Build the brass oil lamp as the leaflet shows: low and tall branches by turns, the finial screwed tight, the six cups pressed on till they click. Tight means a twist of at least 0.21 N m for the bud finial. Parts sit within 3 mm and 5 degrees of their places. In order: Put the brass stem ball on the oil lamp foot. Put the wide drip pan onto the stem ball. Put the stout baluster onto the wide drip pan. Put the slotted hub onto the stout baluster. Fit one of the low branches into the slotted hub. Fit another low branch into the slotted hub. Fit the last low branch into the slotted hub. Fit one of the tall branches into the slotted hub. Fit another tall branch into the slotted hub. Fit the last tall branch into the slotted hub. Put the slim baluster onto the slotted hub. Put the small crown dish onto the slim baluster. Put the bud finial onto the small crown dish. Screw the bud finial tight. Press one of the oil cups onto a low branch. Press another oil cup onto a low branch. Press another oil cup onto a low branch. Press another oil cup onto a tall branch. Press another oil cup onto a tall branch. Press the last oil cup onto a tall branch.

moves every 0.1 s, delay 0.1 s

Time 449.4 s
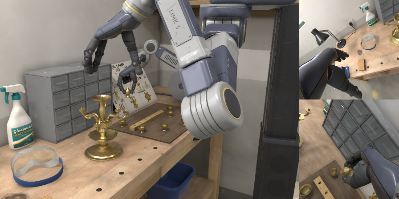C517 R465587582500600501400500509020t515528624i525562626m506563625r490543556l478542551e554578581 L475535424500600500596500473096t515512623i521394624m504394625r487393622l472396602e526547383

R485477447500499500500
R485478447499498500500
R485478446
R485479446500499500500
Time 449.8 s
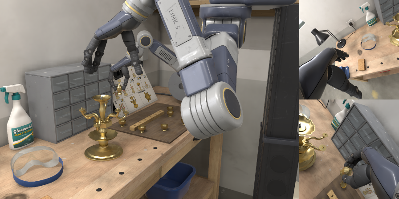C517 R458577558500600500400500507020t515528624i525562626m506563625r490543556l478542551e539572580 L475535424500600500596500473096t515512623i521394624m504394625r487393622l472396602e526547383

R485479446500499500500e460479490
R485479446e461477486
R486481449e464478481
R488484453500499501500
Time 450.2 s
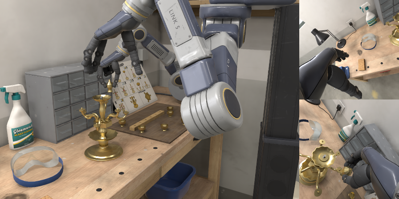C517 R451568534501600500400501506020t515528624i525562626m506563625r490543556l478542551e522563573 L475535424500600500596500473096t515512623i521394624m504394625r487393622l472396602e526547383

R491492466
R495501480
R499506492
R502507499
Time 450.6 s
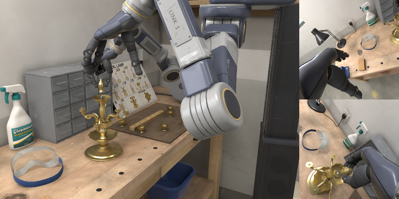C517 R448567520500600501400500505020t515528624i525562626m506563625r490543556l478542551e517560567 L475535424500600500596500473096t515512623i521394624m504394625r487393622l472396602e526547383

R502504502
hold
hold
hold
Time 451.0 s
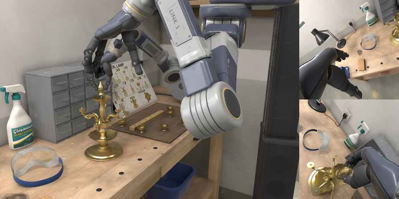C517 R448568520500600500400500505020t515528624i525562626m506563625r490543556l478542551e518561567 L475535424500600500596500473096t515512623i521394624m504394625r487393622l472396602e526547383

R502500501
R502502502499500501500
R502503502
R502504501
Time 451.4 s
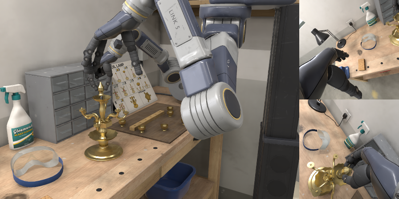C517 R448569520499600500400499505020t515528624i525562626m506563625r490543556l478542551e519562567 L475535424500600500596500473096t515512623i521394624m504394625r487393622l472396602e526547383

R502504501
R501504501t503517495i497490496
R501504501
R502504501
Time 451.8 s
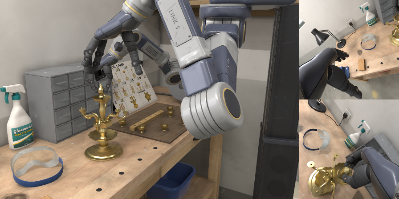C517 R448571520499600500400499505020t516528624i524562625m506563625r490543556l478542551e520563567 L475535424500600500596500473096t515512623i521394624m504394625r487393622l472396602e526547383

R502502501
hold
hold
R501501501500508500500
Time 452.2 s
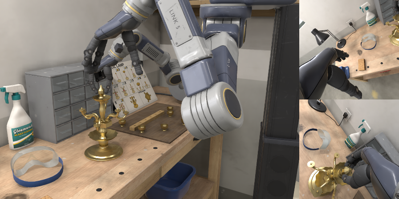C517 R448572520499600500400499505020t516528624i523562625m506563625r490543556l478542551e520563568 L475535424500600500596500473096t515512623i521394624m504394625r487393622l472396602e526547383

R501501501500517500500
R501501501500528500500t501517495i499490497
R501502501500537500500
R501502501501544500500e482487472
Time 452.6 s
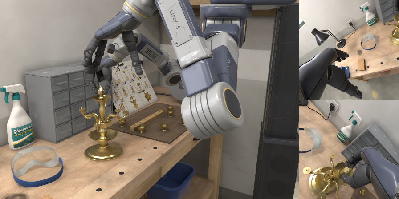C517 R448572520499600500410499543020t516527624i524562625m506563625r490543556l478542551e517562560 L475535424500600500596500473096t515512623i521394624m504394625r487393622l472396602e526547383

R501501501501545500500
R500500500500534500500e495498460
R500499500500521501500e509512449
R501501501500515500500e514512450
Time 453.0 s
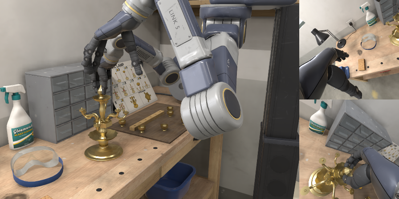C517 R447572520499600500441499581020t513527624i524561625m506563625r490543556l478542551e515561543 L475535424500600500596500473096t515512623i521394624m504394625r487393622l472396602e526547383

R502501501501514500500e511504459
R502501501501514500500e507499467
R501502501501513500500e505496473
R501501501500511500500t505518495e503495478
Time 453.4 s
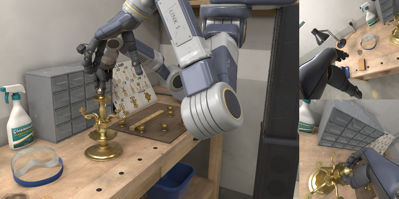C517 R448572520499600501459499591020t514527624i524561625m506563625r490543556l478542551e518561528 L475535424500600500596500473096t515512623i521394624m504394625r487393622l472396602e526547383

R502501501500506500500
hold
hold
R501499501
